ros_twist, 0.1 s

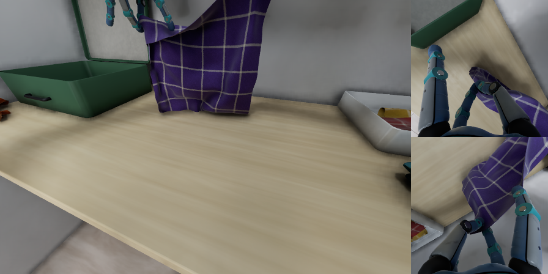R 588 -83 1091, 39 4 -92, 92 -1 39, 0, tips 0 2 122, 75 0 122, 0 8 127, -83 0 119. L 599 192 1040, 38 0 -92, 92 -12 38, 0, tips 0 -1 122, 83 0 119, 0 -8 124, -75 0 122. Base. Head 4 34. Camera 165 6 1014, 83 6 -56, 7 -100 0

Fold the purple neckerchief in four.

right_twist: {linear: {x: -0.091, y: -0.002, z: -0.075}, angular: {x: -0.01, y: 0.14, z: 0.01}}
right_gripper: {position: 0.001}
right_thumb: {thumb_x: 0.000, thumb_y: 0.000, thumb_z: 0.000}
right_index: {index_x: 0.000, index_y: 0.000, index_z: 0.000}
right_middle: {middle_x: 0.000, middle_y: 0.000, middle_z: 0.000}
right_ring: {ring_x: 0.000, ring_y: 0.000, ring_z: 0.000}
left_twist: {linear: {x: -0.067, y: 0.004, z: -0.071}, angular: {x: 0.05, y: 0.15, z: 0.00}}
left_gripper: {position: 0.000}
left_thumb: {thumb_x: 0.000, thumb_y: 0.000, thumb_z: 0.000}
left_index: {index_x: 0.000, index_y: 0.000, index_z: 0.000}
left_middle: {middle_x: 0.000, middle_y: 0.000, middle_z: 0.000}
left_ring: {ring_x: 0.000, ring_y: 0.000, ring_z: 0.000}
cmd_vel: {linear: {x: 0.000, y: 0.000}, angular: {z: 0.00}}
head: {pan: 0.00, tilt: 0.00}
